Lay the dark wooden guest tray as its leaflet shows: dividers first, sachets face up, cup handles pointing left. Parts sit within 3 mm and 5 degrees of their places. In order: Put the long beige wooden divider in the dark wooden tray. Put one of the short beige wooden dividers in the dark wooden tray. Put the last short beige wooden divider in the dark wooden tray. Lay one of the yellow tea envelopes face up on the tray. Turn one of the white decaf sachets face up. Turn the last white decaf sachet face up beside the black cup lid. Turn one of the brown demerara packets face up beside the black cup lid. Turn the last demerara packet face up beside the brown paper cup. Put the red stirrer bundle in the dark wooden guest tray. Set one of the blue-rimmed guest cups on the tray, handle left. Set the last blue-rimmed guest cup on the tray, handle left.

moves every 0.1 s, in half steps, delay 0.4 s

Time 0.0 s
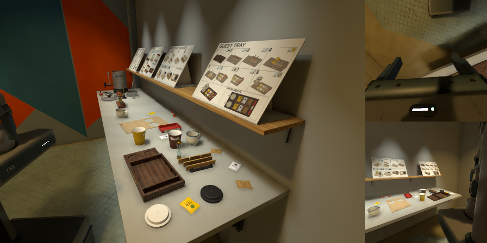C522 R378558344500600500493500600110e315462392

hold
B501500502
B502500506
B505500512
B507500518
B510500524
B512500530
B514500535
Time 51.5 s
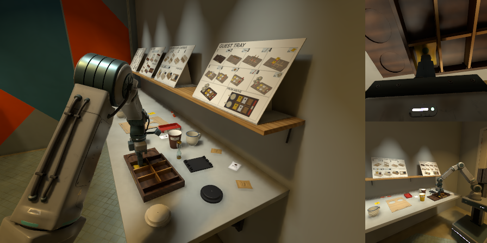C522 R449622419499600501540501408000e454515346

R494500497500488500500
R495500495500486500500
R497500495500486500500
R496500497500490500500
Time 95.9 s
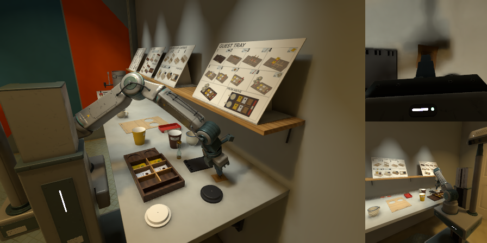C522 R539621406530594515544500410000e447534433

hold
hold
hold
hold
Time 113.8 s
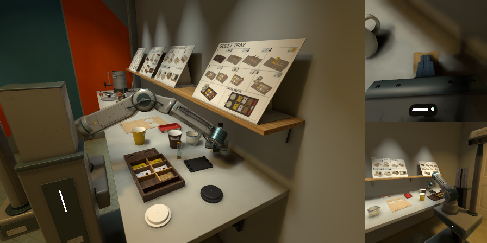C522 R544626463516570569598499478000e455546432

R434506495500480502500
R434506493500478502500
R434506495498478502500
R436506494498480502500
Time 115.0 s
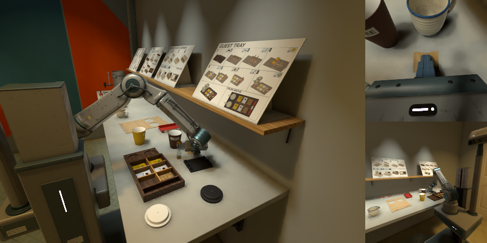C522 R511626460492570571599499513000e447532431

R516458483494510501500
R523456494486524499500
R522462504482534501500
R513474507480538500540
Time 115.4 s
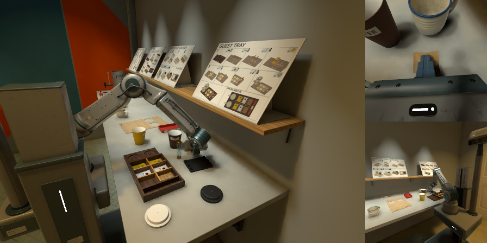C522 R511624458491571570599499513000e446531430

R507486505481536502540
R503492507485530503540
R501496504487528502527
R499496504489528502500
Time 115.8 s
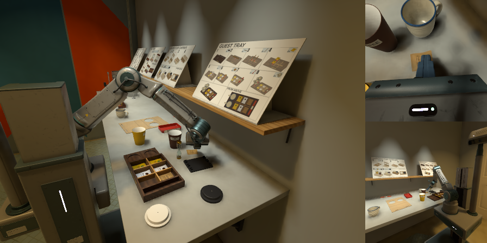C522 R515616457503577563600500495000e439524435

R497496504491528502500
R500500502491528504500
R498502502491526504500
R498502502491526504500
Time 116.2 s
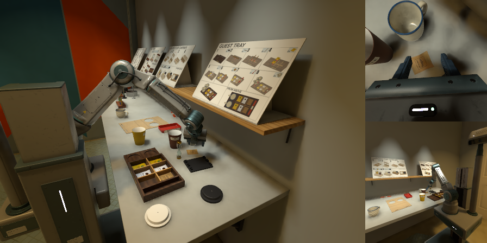C522 R516614458515584553596500472066e432520440

R496504501491528504500
R496504501491532504500
R496506501491538504500
R494510499493544507500
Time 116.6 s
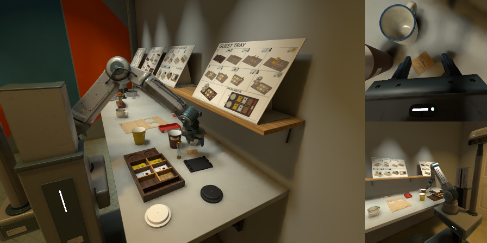C522 R516614459523587544589500454066e428518444

R492512498492550509500
R492516498492554511500
R492516498492554509500
R492516498494552509500
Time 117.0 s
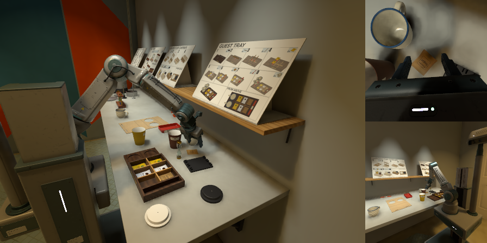C522 R515615459529590532574500433066e423517451

R493516497497548507500
R494514497497542507500
R494512499497532506500
R496510499497524504500
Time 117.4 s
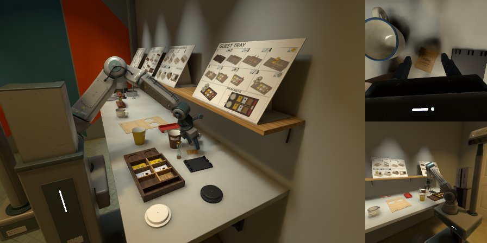C522 R513618458532594515543500410066e419521462

R498506500500514502500
R498502500
hold
hold
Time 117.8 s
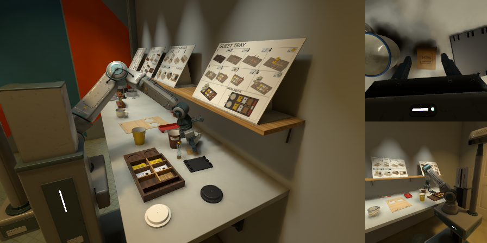C522 R512621458530595505516500401066e417526470

R508512502500502500500
R512522500500504498500
R510518500
hold
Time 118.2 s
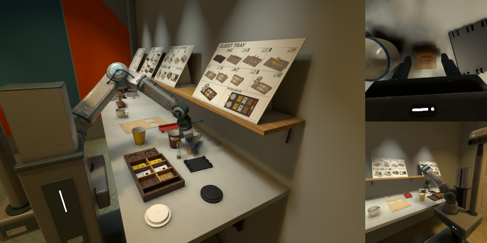C522 R512622458530595503512500401066e417526471

hold
hold
R500500500
R500502500
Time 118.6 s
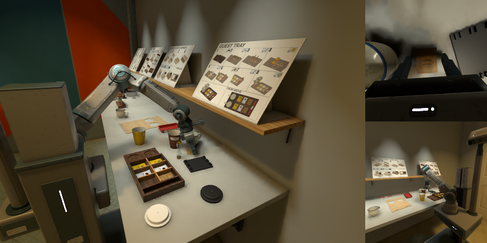C522 R514625458531595503511500401066e419528471

R500504500
R500504500
R500506500
R500506500
R500506498
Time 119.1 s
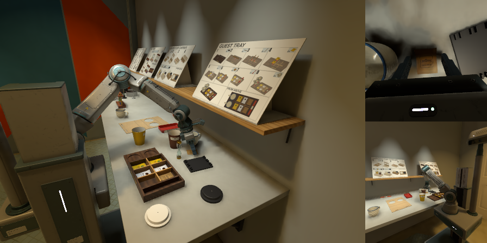C522 R514625458531595503511500401066e419529471

R500506498
R500506500
hold
R500500500
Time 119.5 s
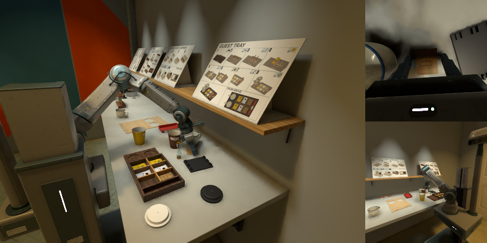C522 R514626458531595503511500401066e420529471

hold
R500500500
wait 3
R500498502
hold
hold
R500500500500500500477
hold
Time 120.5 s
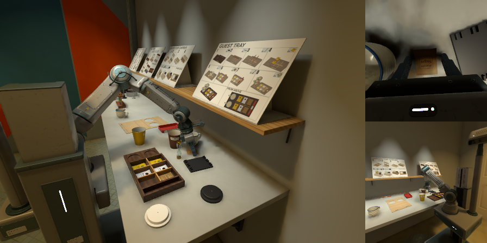C522 R514627458531595503511500401066e420529471

hold
hold
hold
hold
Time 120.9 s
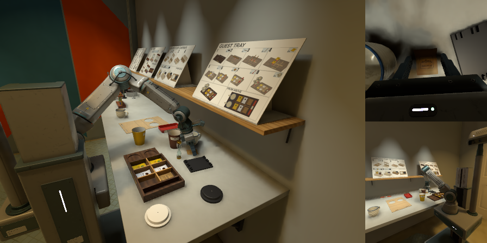C522 R514626458531595503511500401043e420529472

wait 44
R500496498
R495480495
R492464490
R492454470500498500500
R494454446500494500500
R494458424500484500500
R494462415500476500500
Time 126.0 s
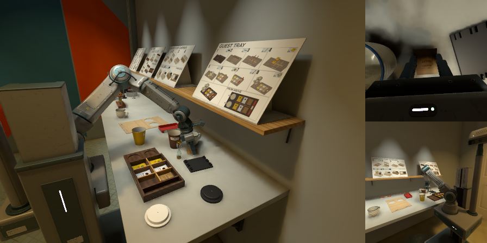C522 R513624457531595503511500401043e418527471

R490468417500468500500
R485472422500462500500
R474474426500452500500
R465472426500442502500
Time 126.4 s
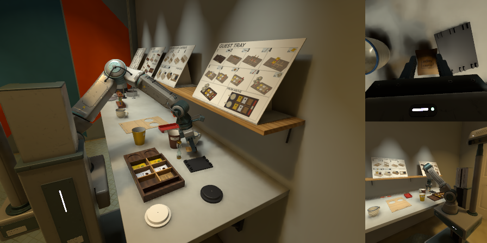C522 R512615445531595505519500402043e418519460

R458470431500434500500
R451472438500428500500
R446474445500424500500
R444474451500422500500
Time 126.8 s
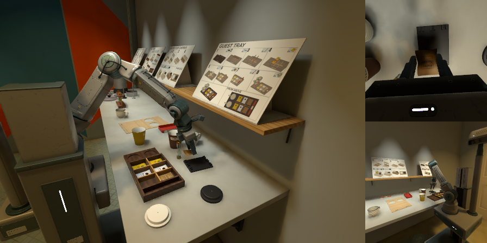C522 R507609429528595514548500412043e418511444

R443476456500422502500
R442478460500420502500
R444480463500420500500
R444482465502420500500
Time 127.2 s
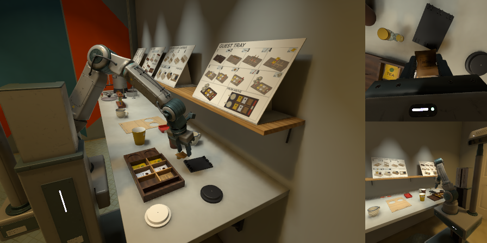C522 R497603416517595526586499448043e416506431

R441484468500420502500
R443486469500420502500
R445486471500420500500
R446488471500420500500
